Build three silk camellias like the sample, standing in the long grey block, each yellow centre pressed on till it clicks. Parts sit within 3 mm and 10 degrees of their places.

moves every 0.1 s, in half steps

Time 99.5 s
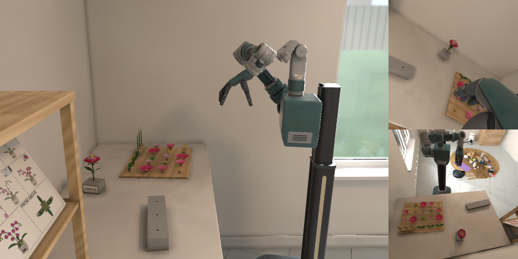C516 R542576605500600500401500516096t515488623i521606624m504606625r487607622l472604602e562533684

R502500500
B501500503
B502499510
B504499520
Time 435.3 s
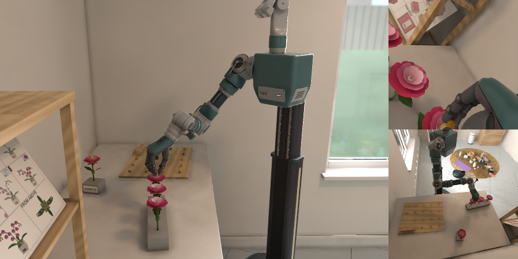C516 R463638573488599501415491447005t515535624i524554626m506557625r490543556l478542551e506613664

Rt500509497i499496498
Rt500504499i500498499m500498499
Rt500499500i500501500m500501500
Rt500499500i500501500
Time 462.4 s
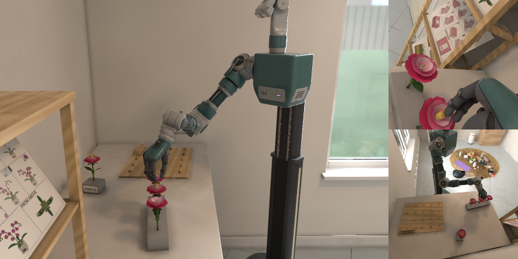C516 R466635552500600501434500425020t515529625i524564625m506565625r490540566l479539560e503608649

R504492498
R502490498
R502488500
R504484500
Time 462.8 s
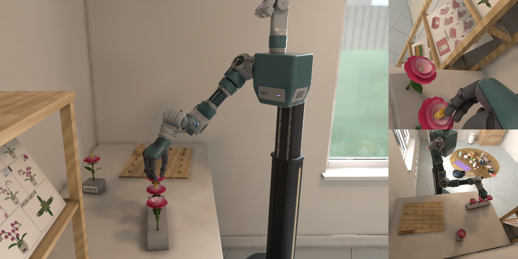C516 R467633552500600500434500425020t515529625i524564625m506565625r490540566l479539560e503608648

R504484500
hold
hold
hold
hold
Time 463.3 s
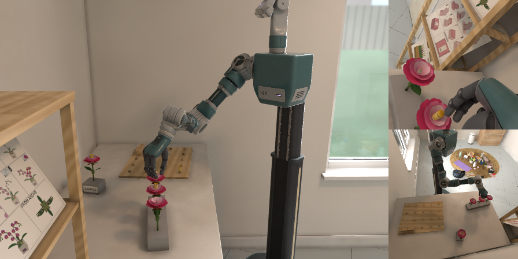C516 R467632552500600500434500425020t515529625i524564625m506565625r490540566l479539560e502607648

R502504498
R500510498
R500512498
R502510498
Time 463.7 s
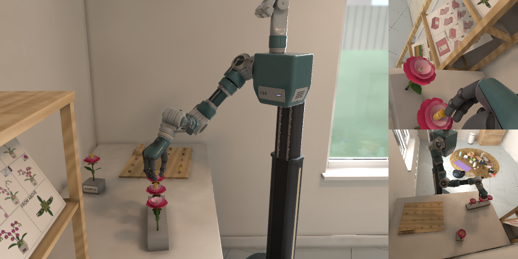C516 R466634552500600500434500425020t515529625i524564625m506565625r490540566l479539560e503608648

R504494500
hold
hold
R504500500
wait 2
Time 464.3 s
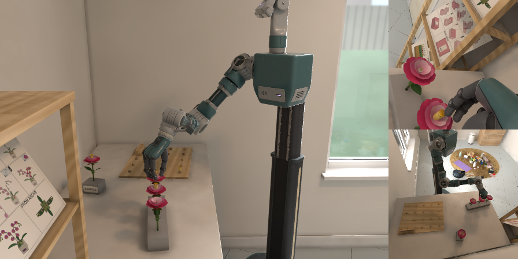C516 R466633552500600500434500425020t515529625i524564625m506565625r490540566l479539560e503608648

R504500500
R504500502
R504500504
hold
R502498502
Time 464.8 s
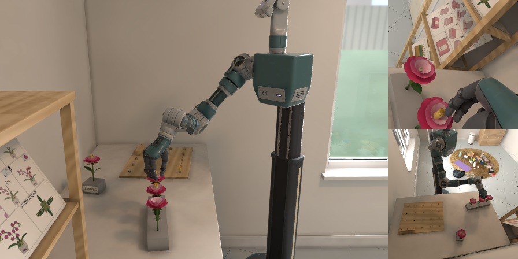C516 R467633552500600500434500425020t515529625i524564625m506565625r490540566l479539560e503608648

hold
R504496500
R504496500
R502496500
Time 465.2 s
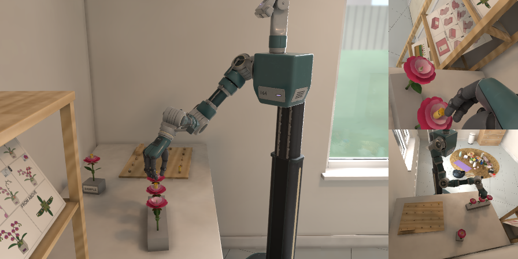C516 R467633552500600500434500425020t515529625i524564625m506565625r490540566l479539560e503608649

R502494500
R502492500
R504490500
R504484500
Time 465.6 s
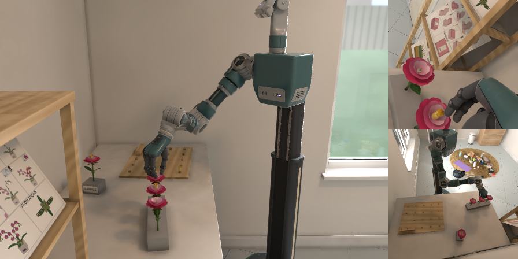C516 R466631552500600500434500425020t515529625i524564625m506565625r490540566l479539560e502607648

R504480500
R504484500
hold
R502498500
hold
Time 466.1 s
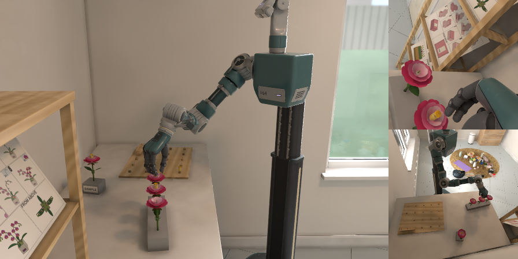C516 R466629553500600500434500425020t515529625i524564625m506565625r490540566l479539560e502607648

hold
R502504498
R502508498
R502510498
R504496500
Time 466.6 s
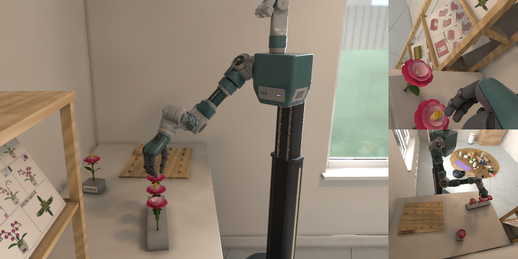C516 R466630552500600500434500425020t515529625i524564625m506565625r490540566l479539560e502607648

hold
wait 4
R504500500
R504500502
R504500504
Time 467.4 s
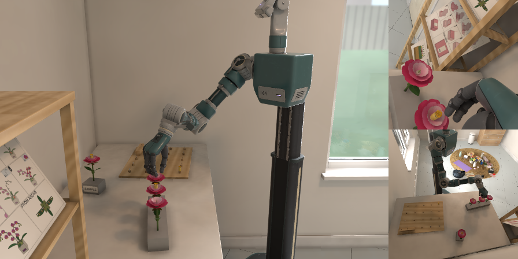C516 R467630552500600500434500425020t515529625i524564625m506565625r490540566l479539560e502607648

R503500506
R504498504
hold
hold
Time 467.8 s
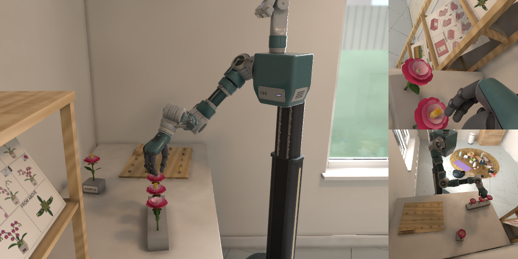C516 R467629553500600500434500425020t515529625i524564625m506565625r490540566l479539560e502607649

R502496498
hold
R504494500
R504492500
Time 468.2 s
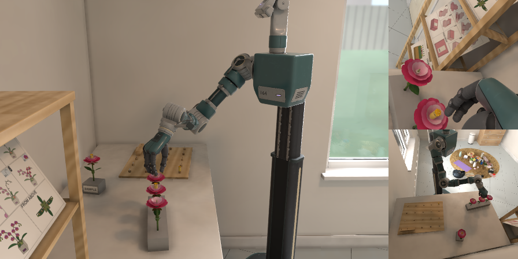C516 R467629553500600500434500425020t515529625i524564625m506565625r490540566l479539560e502607648

R502490500
R502484500
R504478500
R504484500
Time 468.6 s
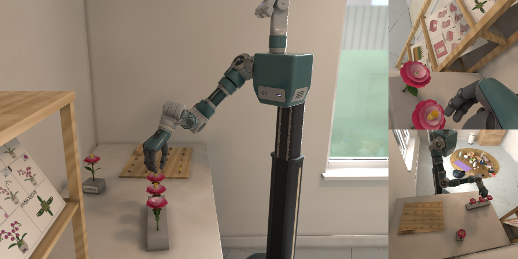C516 R467626553500600500434500425020t515529625i524564625m506565625r490540566l479539560e501606648

hold
hold
hold
R502504500
R502508498
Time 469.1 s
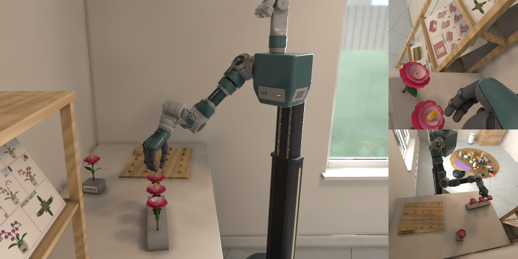C516 R466626553500600500434500425020t515529625i524564625m506565625r490540566l479539560e501606648

R502510498
R502510496
R502510498
R504510498
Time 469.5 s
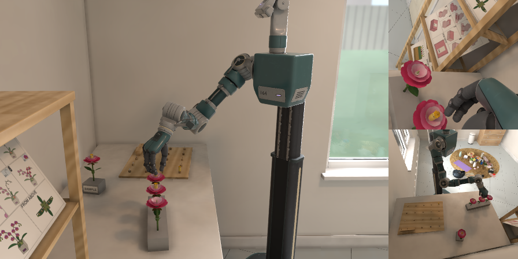C516 R466628553500600500434500425020t515529625i524564625m506565625r490540566l479539560e501606648

R502510498
R502510498
R502510498
R504510498
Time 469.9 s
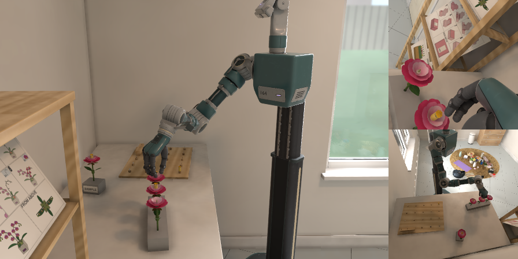C516 R466631552500600500434500425020t515529625i524564625m506565625r490540566l479539560e502607648

R504510498
R502510498
R504498500
R504492500
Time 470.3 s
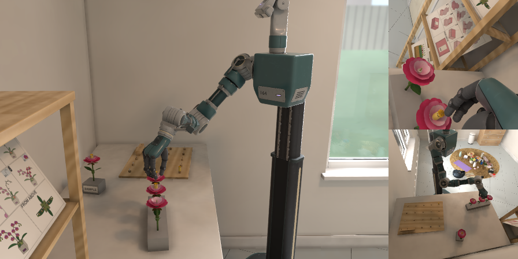C516 R466632552500600500434500425020t515529625i524564625m506565625r490540566l479539560e503608648

hold
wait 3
R504500502
hold
R504500504
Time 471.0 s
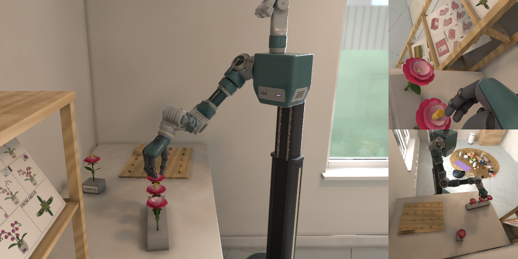C516 R466632552500600500434500425020t515529625i524564625m506565625r490540566l479539560e502608648

R503500506
R504498504
hold
hold
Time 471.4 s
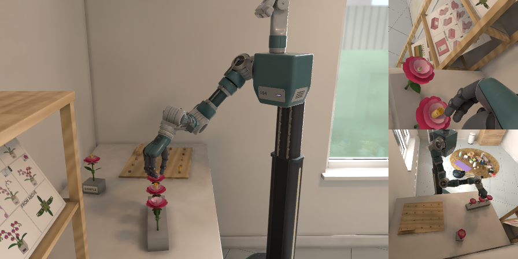C516 R466632553500600500434500425020t515529625i524564625m506565625r490540566l479539560e502608649

R504496500
R504494500
R502494500
R502494500
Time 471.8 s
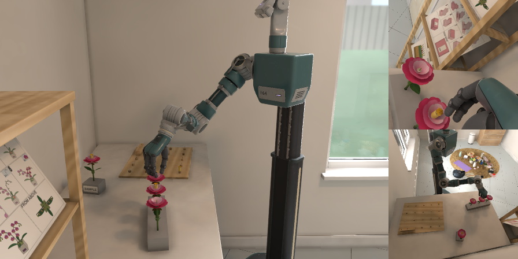C516 R466631553500600500434500425020t515529625i524564625m506565625r490540566l479539560e502608649

R502490500
R504482500
R504478500
R502486500
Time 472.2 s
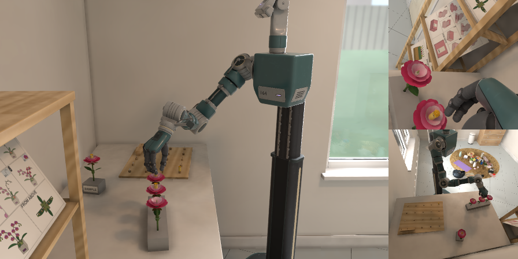C516 R467627553500600500434500425020t515529625i524564625m506565625r490540566l479539560e502607648

R502494500
hold
hold
R504500500
R504504498
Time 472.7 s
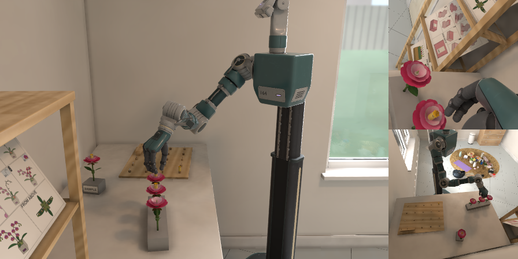C516 R466627553500600500434500425020t515529625i524564625m506565625r490540566l479539560e501606648

R502508498
R502510498
R502510498
R504496500
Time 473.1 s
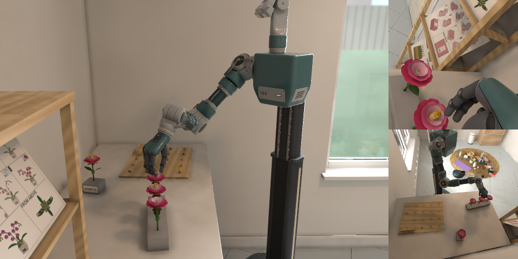C516 R466629553500600501434500425020t515529625i524564625m506565625r490540566l479539560e502607648

hold
hold
R502500500
hold
hold
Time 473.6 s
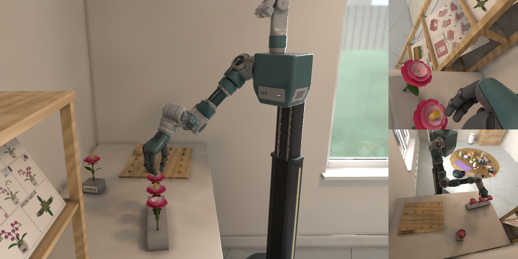C516 R466629553500600500434500425020t515529625i524564625m506565625r490540566l479539560e502607648

R504498502
hold
R504500504
R503500506
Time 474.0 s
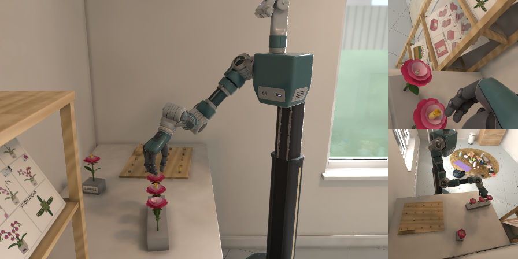C516 R466629553500600500434500425020t515529625i524564625m506565625r490540566l479539560e502607648

hold
hold
R504498500
R504496500
R504494500
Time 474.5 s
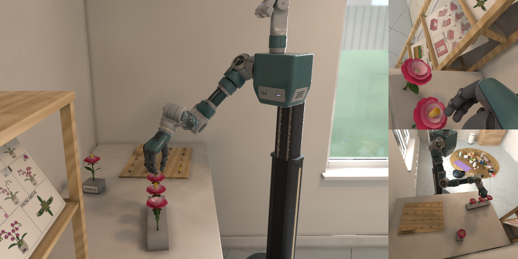C516 R467628554500600500434500425020t515529625i524564625m506565625r490540566l479539560e502607649

hold
R504494498
R504490498
R504482500
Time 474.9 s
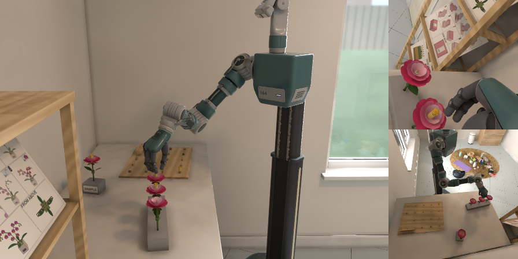C516 R467627554500600500434500425020t515529625i524564625m506565625r490540566l479539560e501607648

R502478500
R502484500
hold
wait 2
R504504498
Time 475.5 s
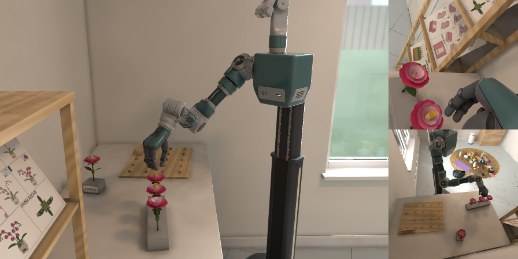C516 R467624554500600500434500425020t515529625i524564625m506565625r490540566l479539560e501606648

R502508498
R502510498
R502510498
R502510496
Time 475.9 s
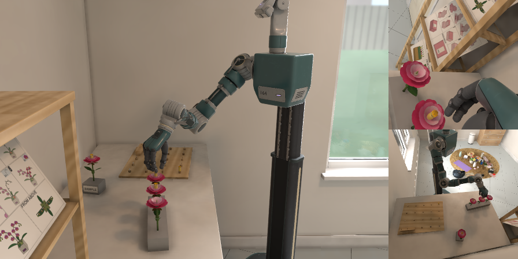C516 R466626553500600501434500425020t515529625i524564625m506565625r490540566l479539560e501606648

R504496500
hold
hold
hold
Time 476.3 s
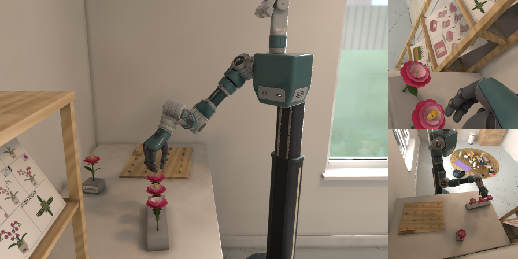C516 R467626553500600500434500425020t515529625i524564625m506565625r490540566l479539560e501606648

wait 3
R504500504
R503500506
R503498506
hold
